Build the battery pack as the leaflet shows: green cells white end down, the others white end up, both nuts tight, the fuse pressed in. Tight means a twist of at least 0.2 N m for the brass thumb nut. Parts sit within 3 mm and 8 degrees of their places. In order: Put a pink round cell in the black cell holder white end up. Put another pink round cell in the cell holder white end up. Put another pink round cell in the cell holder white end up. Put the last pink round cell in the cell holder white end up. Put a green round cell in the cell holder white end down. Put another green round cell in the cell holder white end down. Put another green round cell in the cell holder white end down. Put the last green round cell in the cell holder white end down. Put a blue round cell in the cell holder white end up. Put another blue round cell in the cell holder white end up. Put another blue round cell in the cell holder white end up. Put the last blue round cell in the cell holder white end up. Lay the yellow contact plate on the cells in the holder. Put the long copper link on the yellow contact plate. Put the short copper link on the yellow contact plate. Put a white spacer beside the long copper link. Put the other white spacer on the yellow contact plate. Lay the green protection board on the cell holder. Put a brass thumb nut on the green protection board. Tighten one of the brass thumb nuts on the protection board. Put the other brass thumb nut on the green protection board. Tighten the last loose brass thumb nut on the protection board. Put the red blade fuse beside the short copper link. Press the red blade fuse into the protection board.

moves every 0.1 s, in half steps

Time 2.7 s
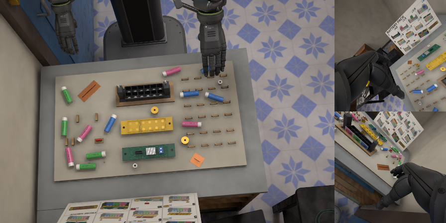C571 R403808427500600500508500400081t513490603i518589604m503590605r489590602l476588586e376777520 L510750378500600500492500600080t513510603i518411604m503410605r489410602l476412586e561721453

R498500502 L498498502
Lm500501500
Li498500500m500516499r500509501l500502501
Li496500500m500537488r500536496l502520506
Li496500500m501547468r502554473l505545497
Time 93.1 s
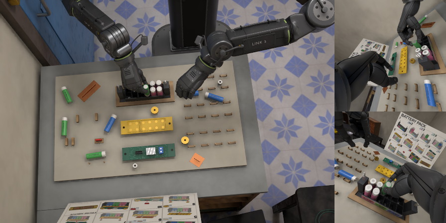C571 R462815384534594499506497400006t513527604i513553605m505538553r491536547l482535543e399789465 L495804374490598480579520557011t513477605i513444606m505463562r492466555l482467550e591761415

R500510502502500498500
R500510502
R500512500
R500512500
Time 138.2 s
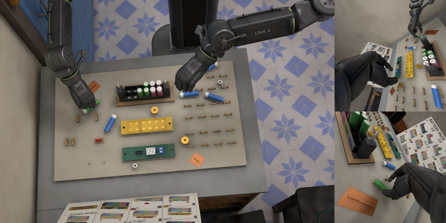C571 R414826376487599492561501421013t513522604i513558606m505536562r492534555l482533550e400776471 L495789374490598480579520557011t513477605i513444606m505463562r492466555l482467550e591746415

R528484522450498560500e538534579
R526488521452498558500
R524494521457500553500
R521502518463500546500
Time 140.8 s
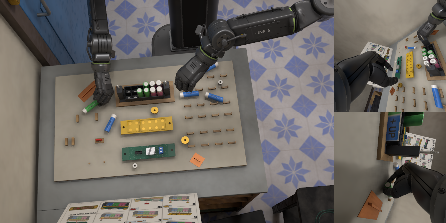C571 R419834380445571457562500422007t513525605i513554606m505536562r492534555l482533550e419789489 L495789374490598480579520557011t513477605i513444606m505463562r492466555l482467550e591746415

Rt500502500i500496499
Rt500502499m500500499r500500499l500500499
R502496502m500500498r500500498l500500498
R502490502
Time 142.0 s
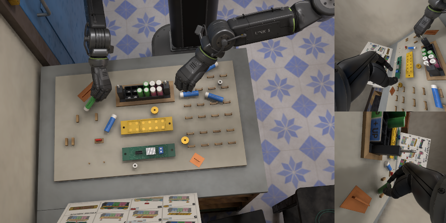C571 R419825380445571456561500421007t513524604i513552606m505537560r492534553l482533548e417787490 L495789374490598480579520557011t513477605i513444606m505463562r492466555l482467550e591746415

R502494502500500502500
hold
hold
hold
Rt501508498i501494498m500500498r500500499l501500499
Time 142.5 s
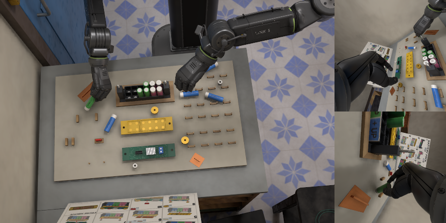C571 R419825380444570456561500421007t513524604i513552606m505537560r492534553l482533548e417787490 L495789374490598480579520557011t513477605i513444606m505463562r492466555l482467550e591746415

R502494502t501509498i501492498r500500498l501501498
R502482502500500498500t501509498m500500497
R502464502503500496500t500509498i501492498r500500498l500500498
R502438500506498491500m500500497r500500498l500500498
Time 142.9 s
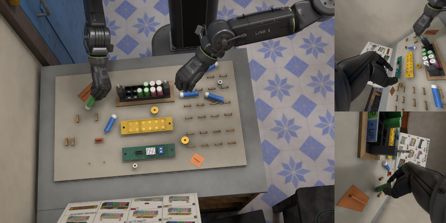C571 R419822380445571457561500421006t513526604i513551606m505537557r492534551l482534546e415786489 L495789374490598480579520557011t513477605i513444606m505463562r492466555l482467550e591746415

R506414501511496486500r500500498e448468476
R518396503519492475500e434458461
R533386506526490468500t501511497i502489496m500500498r500501498l500501498e431452446
R555392513533488464500t501513496i502488495m500500498e440456433
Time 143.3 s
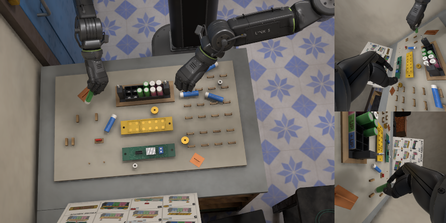C571 R420810380453579461563499423006t513526604i513552606m505537555r492534549l482534545e406780485 L495789374490598480579520557011t513477605i513444606m505463562r492466555l482467550e591746415

R574404516536486460500t502514495i503486494e441452424
R592426520539484459500t502516494i503485494m500501498r499501499e438438419
R604448522540484459500t502518494i503483494e437426417
R611470525542486461500t502519493i502482493e447426416
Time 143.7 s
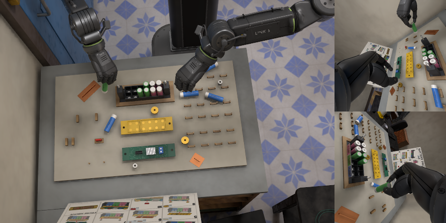C571 R436795383477595478570500429005t513527604i515551605m505538553r491536547l482535543e396771472 L495789374490598480579520558011t513477605i513444606m505463562r492466555l482467550e591746415

R611488525540488463500e472448421
R601512524535490468500e490472437
R584530520528492473500e509498455
R556542515520494481500e513510476
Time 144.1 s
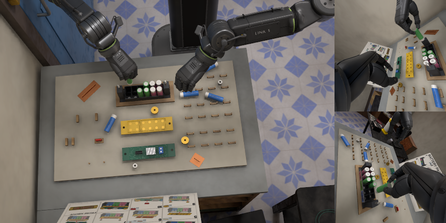C571 R453796387496600497574501433005t513527604i513551605m505538552r491536547l482535543e393765461 L495789374490598480579520558011t513477605i513444606m505463562r492466555l482467550e591746415

R533540508513496486500
R515528505
hold
Rt502512496i502487495
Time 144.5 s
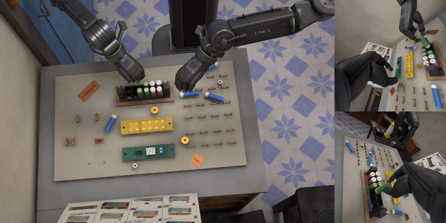C571 R457801388501600502576501435005t513527604i513551605m505538552r491536547l482535543e394767460 L495789374490598480579520557011t513477605i513444606m505463562r492466555l482467550e591746415

Rt501507498i501492498
hold
Rt501508498
hold
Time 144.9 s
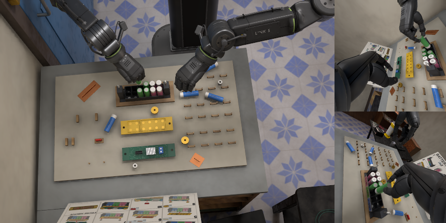C571 R457801388502600503576500435006t513526604i513552606m505538552r491536547l482535543e394767460 L495789374490598480579520557011t512477605i513444606m505463562r492466555l482467550e591746415

hold
R501502504496500501500
R503508505491500502500
R503516505
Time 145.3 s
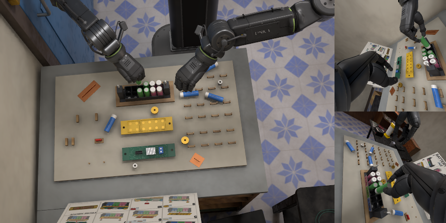C571 R457802388501600501576500435006t513526604i513552606m505538552r491536547l482535543e394767461 L495789374490598480579520557011t512477605i513444606m505463562r492466555l482467550e591746415

R501526504
R502534502498500502500
R502540502
R502538502
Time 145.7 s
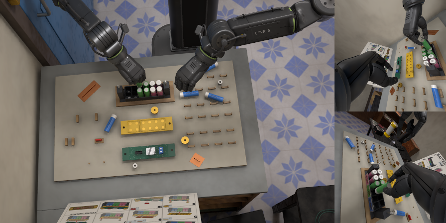C571 R457807388501600499576499435006t513526604i513552606m505538552r491536547l482535543e395769463 L495789374490598480579520557011t513477605i513444606m505463562r492466555l482467550e591746415

R502532502
R502522502
R502514502
hold
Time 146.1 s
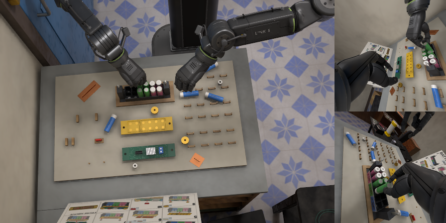C571 R457812388500600499576499435006t513526604i513552606m505538552r491536547l482535543e396770464 L495789374490598480579520557011t513477605i513444606m505463562r492466555l482467550e591746415

hold
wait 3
R502498500
R502500500
R502502500
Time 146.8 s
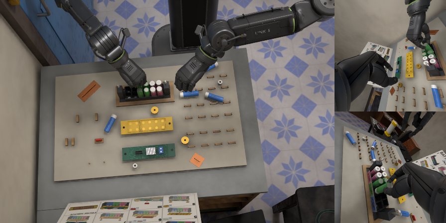C571 R457813388500600499576499435006t513526604i513552606m505538552r491536547l482535543e396770464 L495789374490598480579520557011t513477605i513444606m505463562r492466555l482467550e591746415

R502504502
R502504502
R502508502
R502510502
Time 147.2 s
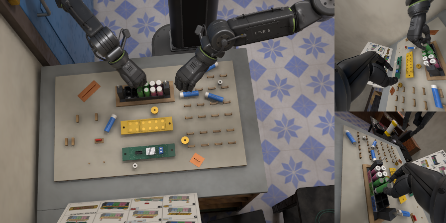C571 R457814388500600499576499434006t513526604i513552606m505538552r491536547l482535543e397771464 L495789374490598480579520557011t513477605i513444606m505463562r492466555l482467550e591746415

R502512502498500500500
R501512504
R501512504
R501512504
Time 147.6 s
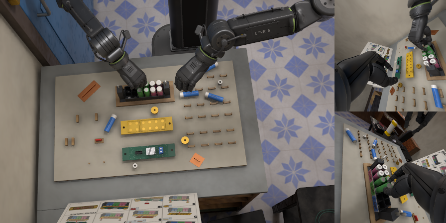C571 R457816388501600498576498435006t513526604i513552606m505538552r491536547l482535543e397771465 L495789374490598480579520557011t513477605i513444606m505463562r492466555l482467550e591746415

R502512502498500500500
R502514502
R502510502
R501506504
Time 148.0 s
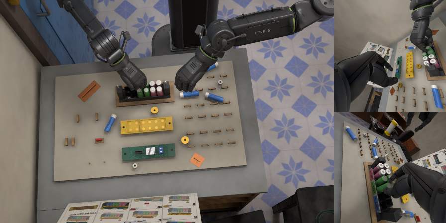C571 R457818388501600497576498435006t513526604i513552606m505538552r491536547l482535543e397772465 L495789374490598480579520557011t513477605i513444606m505463562r492466555l482467550e591746415

hold
R502500502
hold
hold
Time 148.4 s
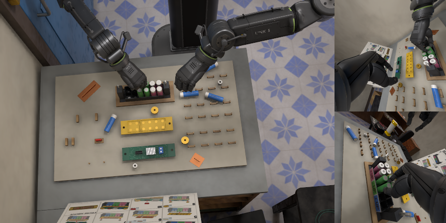C571 R457819388501600497576497435006t513526604i513552606m505538552r491536547l482535543e397772466 L495789374490598480579520557011t513477605i513444606m505463562r492466555l482467550e591746415

hold
Rt500506499i501493498
Rt500502499i500498499
Rt500499500i500501500
Rt500499500i500501500
Rt500498500i500502500
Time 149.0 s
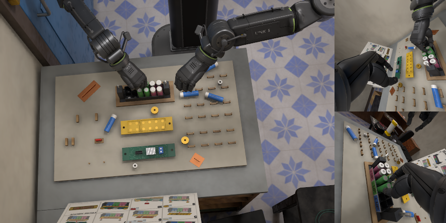C571 R457819388501600497576497435008t513524604i513553606m505538552r491536547l482535543e397772466 L495789374490598480579520557011t513477605i513444606m505463562r492466555l482467550e591746415

Rt500498500i500502500
Rt500498500
Rt500499500
R502496502t500501500
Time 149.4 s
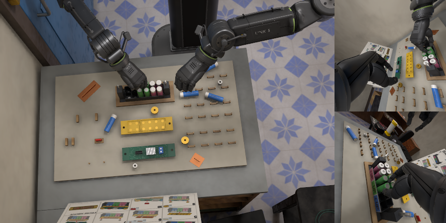C571 R457819388501600497576497435011t513523604i513555606m505538552r491536547l482535543e397772466 L495789374490598480579520557011t513477605i513444606m505463562r492466555l482467550e591746415

R502484502
R500470500
R486460487495496505500i500502500m500499502r500500501l500500501
R471460472488492510500t500499500i500501500m500499504r501497503l500499503
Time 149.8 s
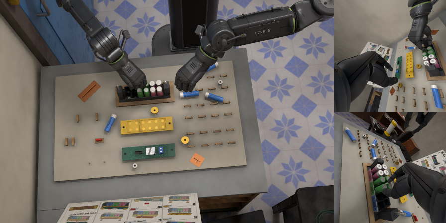C571 R456815388500600496576497435010t513524604i513555606m505538553r491536547l482535543e396771465 L495789374490598480579520557011t513477605i513444606m505463562r492466555l482467550e591746415

R452470454478488518500m500499507r500498505l501498504
R440482442471482525500r500499503l501499504
R431496436464480528500m500500503r500500502l500500503
R429504433462476529500m500500502r500500502l500500502
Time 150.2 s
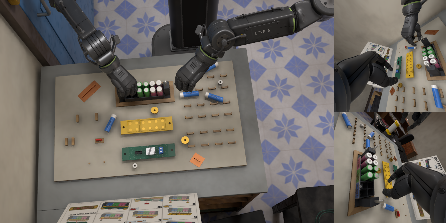C571 R448812380491598484581498441011t513523604i513556606m505536559r491534551l482533547e394766462 L495789374490598480579520557011t513477605i513444606m505463562r492466555l482467550e591746415

R433522436460476529500m500500502
R438536443460478527500r500500502l500500501
R451552456463482521500m500500502r500500502l500500501
R465562471470486517500
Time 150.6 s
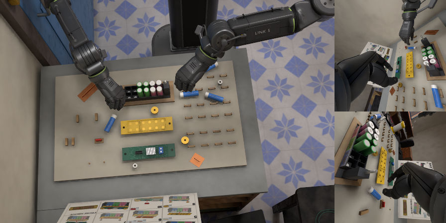C571 R436817367480589459589499454011t513523604i513556606m505536561r492534554l482533549e393765461 L495789374490598480579520557011t513477605i513444606m505463562r492466555l482467550e591746415

R482558486479490512500r500500502
R493546495486494508500r500500501l501500501
R500528500
R502514502
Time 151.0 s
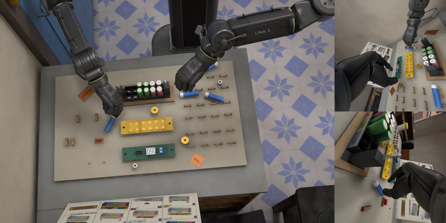C571 R433825365477583450591499458011t513523604i513556606m505536562r492534555l482533550e395768461 L495789374490598480579520557011t513477605i513444606m505463562r492466555l482467550e591746415

hold
R502500502500500502500
hold
hold
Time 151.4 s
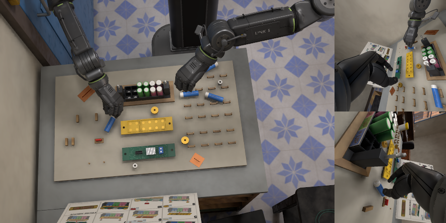C571 R433826365477583449591500458011t513523604i513556606m505536562r492534556l482533550e395769461 L495789374490598480579520557011t513477605i513444606m505463562r492466555l482467550e591746415

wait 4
R504498503
hold
hold
hold
R502510502t500498500i500501499
R504522503
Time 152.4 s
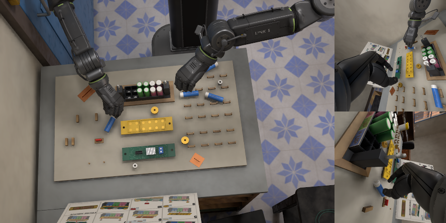C571 R433826365477583449591500458011t513522604i513556606m505536562r492534556l482533550e396769461 L495789374490598480579520557011t513477605i513444606m505463562r492466555l482467550e591746415

R504532501i500501500
R502538500e519522498
R502534500
R502528502
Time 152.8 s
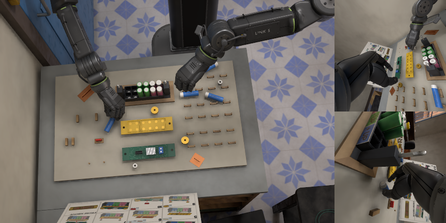C571 R433831364477583449591500458013t513521604i513557605m505536562r492534556l482533550e398772461 L495789374490598480579520557011t513477605i513444606m505463562r492466555l482467550e591746415

R501516504
hold
hold
hold
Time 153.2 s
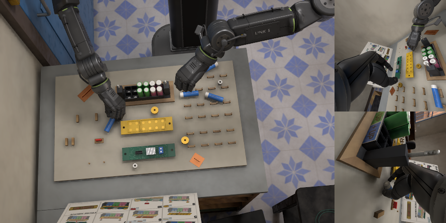C571 R433834365477583449591500458013t513521604i513557606m505536562r492534556l482533550e399773461 L495789374490598480579520557011t513477605i513444606m505463562r492466555l482467550e591746415

hold
Rt500505500i500495500
hold
Rt500505500i500494500
Rt500504500i500494500
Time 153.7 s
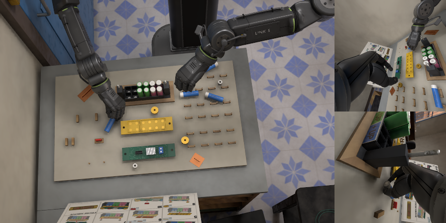C571 R433834365477583449591500458008t513524605i513553606m505536562r492534556l482533550e399773461 L495789374490598480579520557011t513477605i513444606m505463562r492466555l482467550e591746415

Rt500501499i500498499
Rt500502499i500497498m500500499r500500499l500500499
R502496500r500500498l500500498
R502490500i500498499m500500498
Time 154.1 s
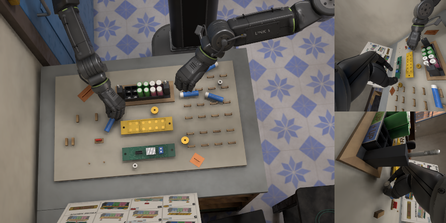C571 R433834365477583450591500458007t513524604i513552605m505536561r492534555l482533549e399773461 L495789374490598480579520557011t513477605i513444606m505463562r492466555l482467550e591746415

R502482502i500498500
R502472502
R504464503
R502460502
